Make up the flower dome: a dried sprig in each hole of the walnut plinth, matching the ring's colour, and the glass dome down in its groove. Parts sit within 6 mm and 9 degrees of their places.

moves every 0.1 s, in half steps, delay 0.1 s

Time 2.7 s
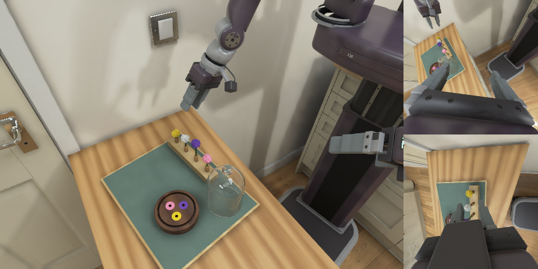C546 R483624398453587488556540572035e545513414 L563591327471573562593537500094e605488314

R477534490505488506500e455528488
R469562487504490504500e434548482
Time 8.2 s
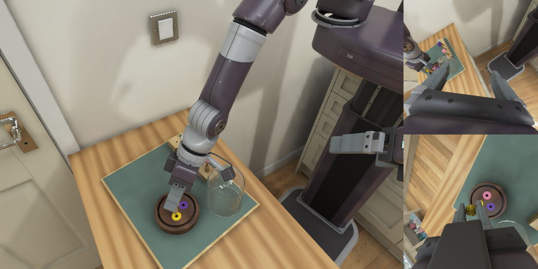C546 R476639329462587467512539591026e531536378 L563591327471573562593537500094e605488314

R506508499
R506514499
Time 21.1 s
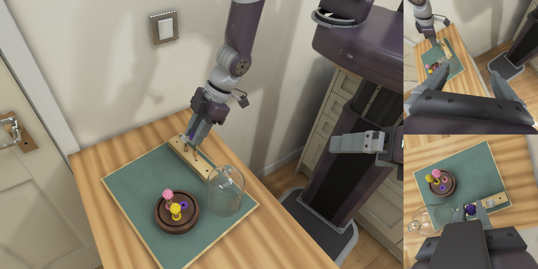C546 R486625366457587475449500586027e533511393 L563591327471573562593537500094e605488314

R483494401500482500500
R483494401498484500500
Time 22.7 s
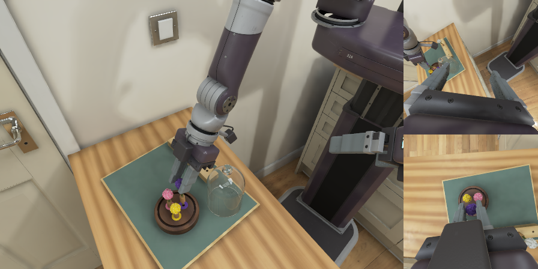C546 R480631336462587468435500576027e532523380 L563591327471573562593537500094e605488314

R502516502
R502518502
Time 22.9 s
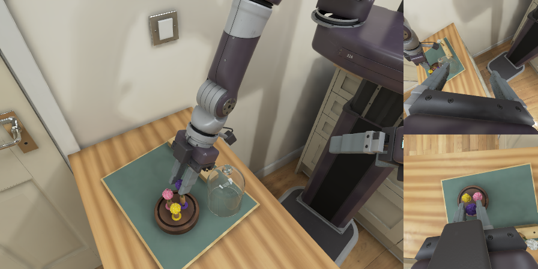C546 R480633336462587468435500576027e531524379 L563591327471573562593537500094e605488314

R502520502
R502516502
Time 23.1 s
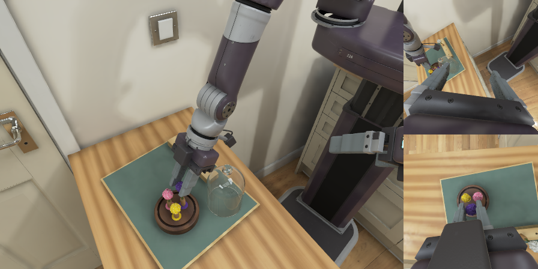C546 R480635336462587468435500576027e531526379 L563591327471573562593537500094e605488314

R502510502
hold
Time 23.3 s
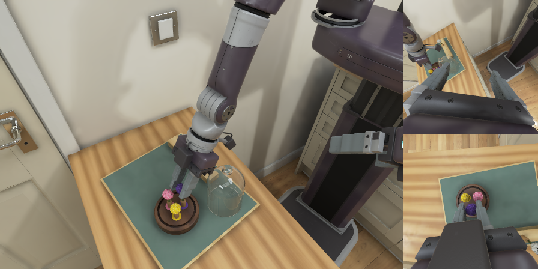C546 R480636336462587468435500576027e531527379 L563591327471573562593537500094e605488314

R502502502
hold
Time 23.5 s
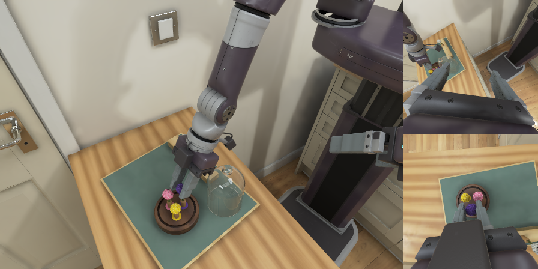C546 R480636336462587468435500576027e530527379 L564591327470573562593537500094e605488314

hold
R502502502502500500507
hold
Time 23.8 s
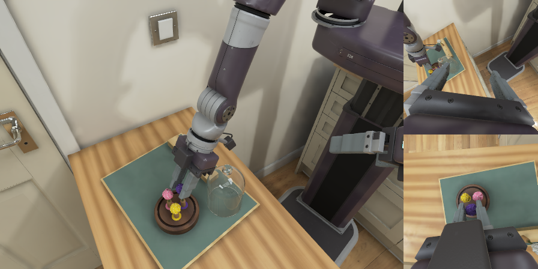C546 R480636336462587468435500576027e531528379 L563591327471573562593537500094e605488314

R500500502500500500500
hold
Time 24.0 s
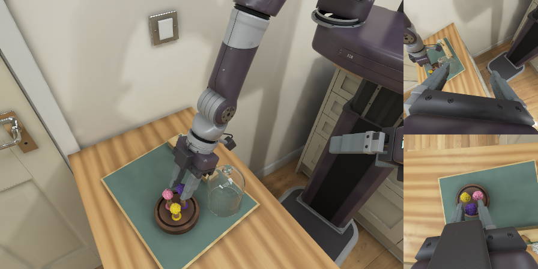C546 R480637336462587468435500576034e530528379 L563591327471573562593537500094e605488314

R502492502
R502482500
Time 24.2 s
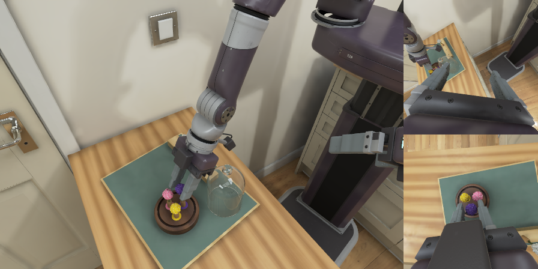C546 R480636336462587468435500576034e531527379 L563591327471573562593537500094e605488314

R502470500
R502460502
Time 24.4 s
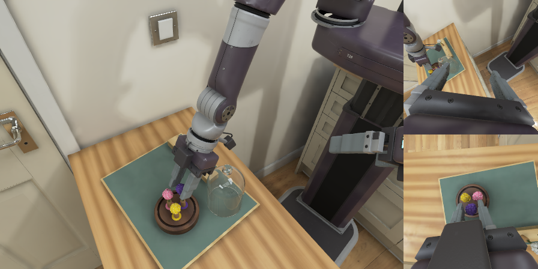C546 R480633336462587468435500576034e531525379 L563591327471573562593537500094e605488314

R509446505
R519430508502498498500
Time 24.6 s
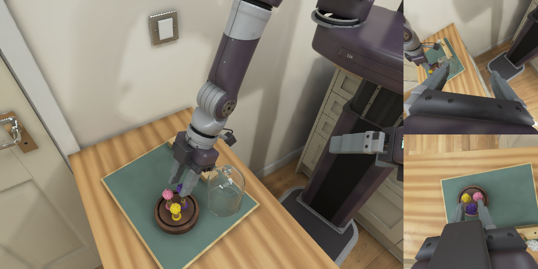C546 R480630336462587468435500576034e532521380 L563591327471573562593537500094e605488314

R537420515504496498506
R556420523504496496500
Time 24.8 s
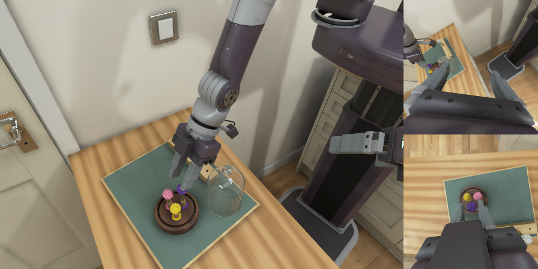C546 R484620337463587468434500575035e535513382 L563591327471573562593537500094e605488314

R577438531505494493500
R594462538507492491500
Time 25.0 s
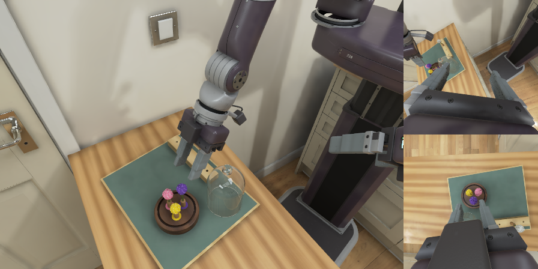C546 R489614339465588468433500575040e540505385 L563591327471573562593537500094e605488314

R600488539509490491500
R600506537509488491500
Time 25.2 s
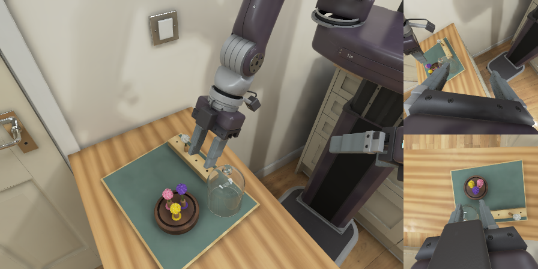C546 R499611343468590470431500572040e545500386 L564591327471573562593537500094e605488314

R577522525507490493500e517492490 Le500500502
R539534507
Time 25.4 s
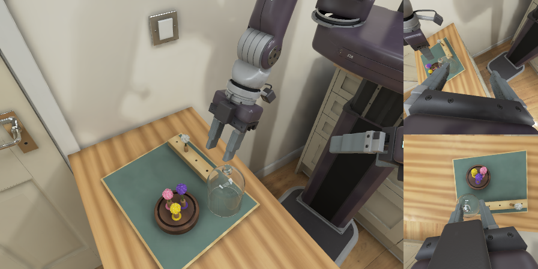C546 R508613347472591471428500569040e547499386 L564591327471573562593537500094e605488314

R510534495
R500520496
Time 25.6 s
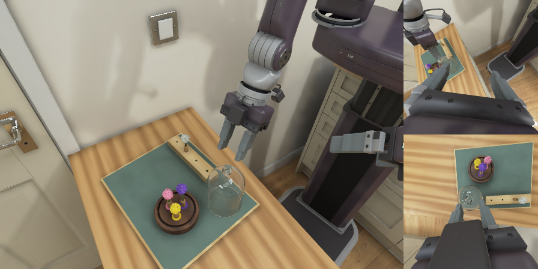C546 R511617346473592472427499569040e546501384 L563591327471573562593537500094e605488314

R500506500
R502500502
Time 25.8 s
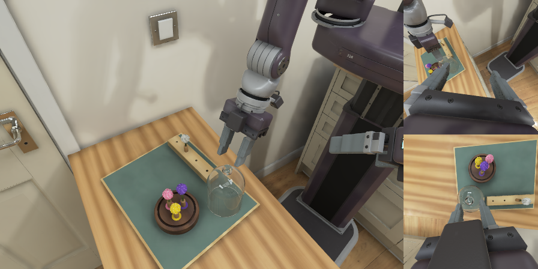C546 R510618346473592472427500569040e545502383 L563591327471573562593537500094e605488314

hold
hold
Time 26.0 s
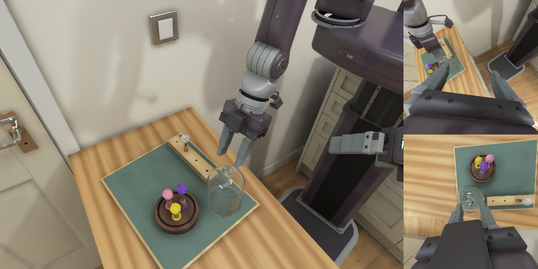C546 R511619346473592472427500569040e545502383 L563591327471573562593537500094e605488314

hold
hold
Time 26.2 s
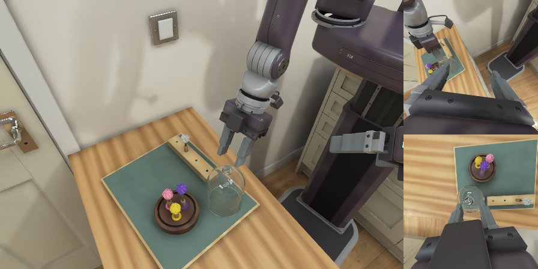C546 R511619346473592472427500569040e545502383 L564591327470573562593537500094e605488314

hold
hold
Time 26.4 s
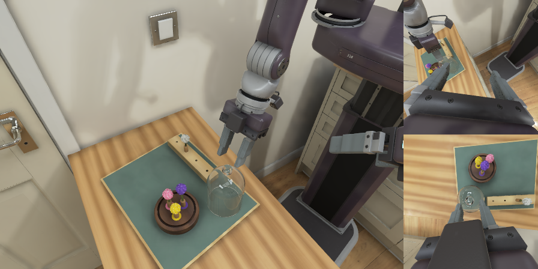C546 R510619346473592472427500569040e545502383 L563591327471573562593537500094e605488314

R500510496
R497524488500498500500
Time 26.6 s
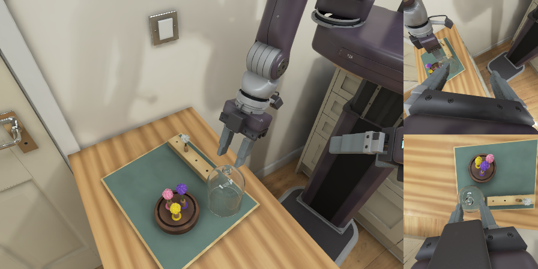C546 R510619346473592472427500569040e545503383 L563591327471573562593537500094e605488314

R493536485
R491540487500498500492
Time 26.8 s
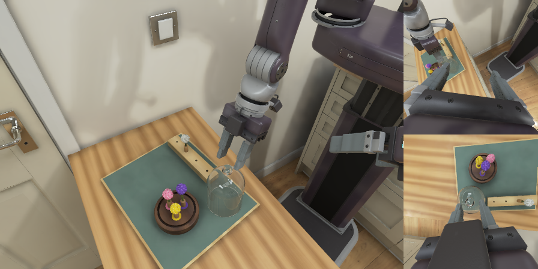C546 R510622344473592472427500568040e544507381 L564591327470573562593537500094e605488314

R493530491
R498514496498500500492
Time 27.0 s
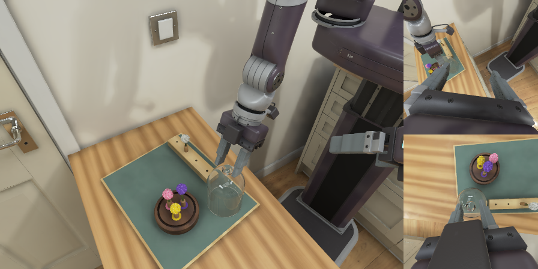C546 R509627343474592472426500568032e542510379 L563591327471573562593537500094e605488314

hold
R502498504500500500492
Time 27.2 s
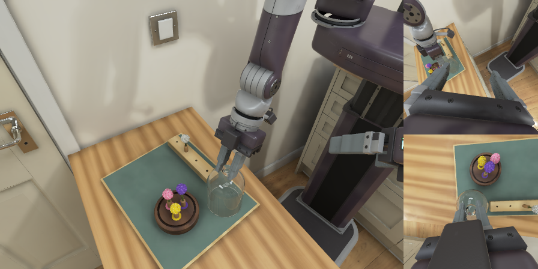C546 R508627342473592471426500568025e542510379 L563591327471573562593537500094e605488314

hold
R500498502500500500492
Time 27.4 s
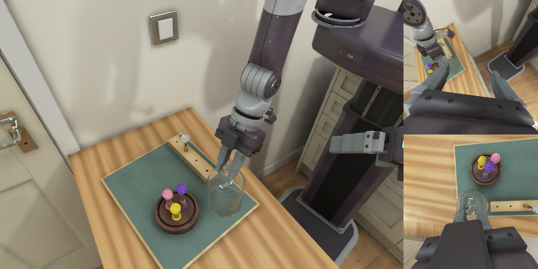C546 R508627343474592471426500568024e542510379 L563591327471573562593537500094e605488314

hold
hold
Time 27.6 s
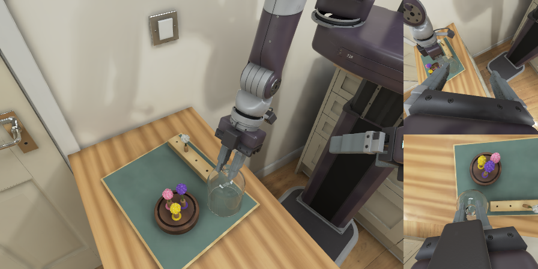C546 R508627343474592471426500568024e542510379 L563591327471573562593537500094e605488314

hold
hold
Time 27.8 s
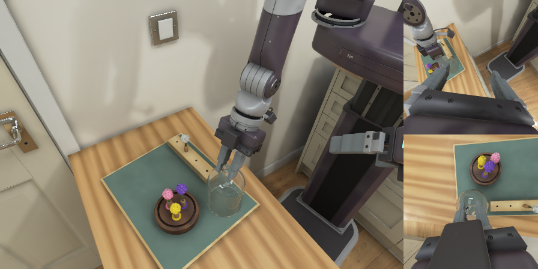C546 R508627343474592471426500568024e542510379 L563591327471573562593537500094e605488314

hold
R500500502
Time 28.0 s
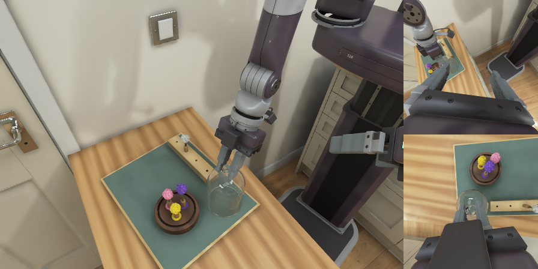C546 R508627343474592471426500568024e542510379 L563591327471573562593537500094e605488314

hold
hold
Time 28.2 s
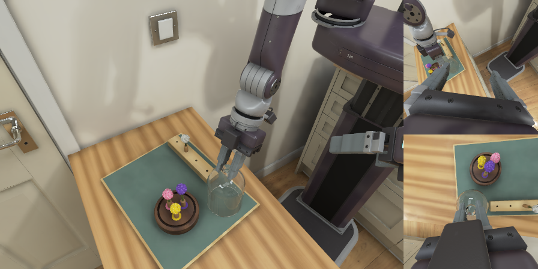C546 R508627343474592471426500568024e542511379 L564591327471573562593537500094e605488314

hold
hold
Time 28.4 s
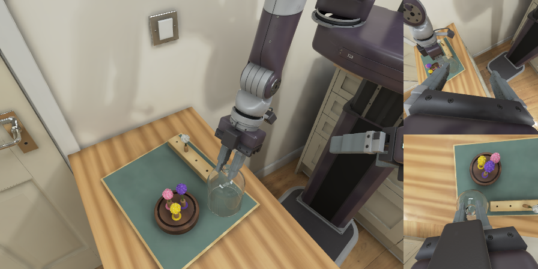C546 R508627343474592471426500568024e542511379 L564591327470573562593537500094e605488314

hold
hold
R500490502
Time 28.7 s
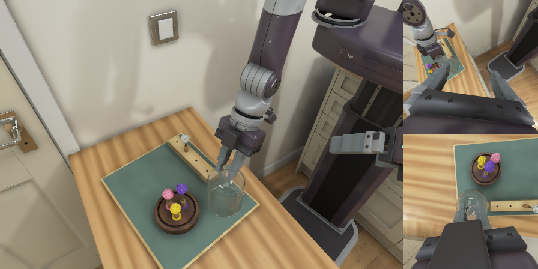C546 R508627343474592471426500568024e542511379 L564591327471573562593537500094e605488314

R500478502
R500454500
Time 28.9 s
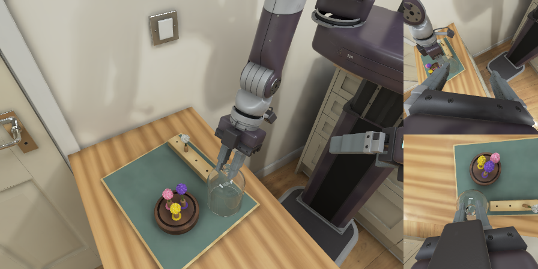C546 R508626343474592471426500568024e542509380 L563591327471573562593537500094e605488314

R500432500
R498408500
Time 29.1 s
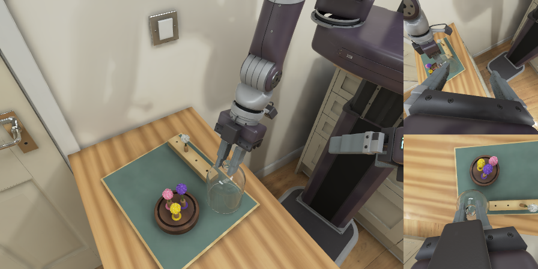C546 R508617343474592471426500568024e544504382 L563591327471573562593537500094e605488314

R492394497500502500500e534434539 Le498502498
R467394489500506500500
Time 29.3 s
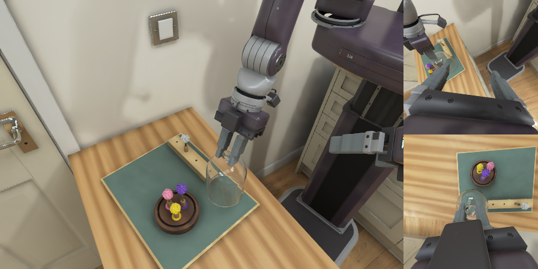C546 R507606342473592472427500568024e548497386 L564591327471573562593537500094e605488314

R440410481500508500500
R411440474500510500500
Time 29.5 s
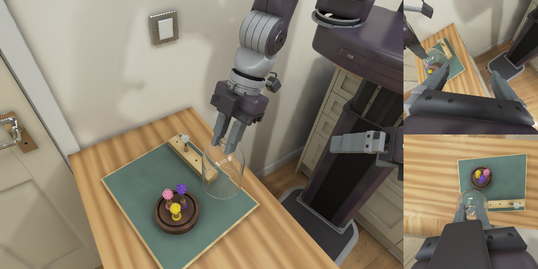C546 R500598340473592473429500571024e548493388 L564591327470573562593537500094e605488314

R397468469500512502500
R399488469498512502500
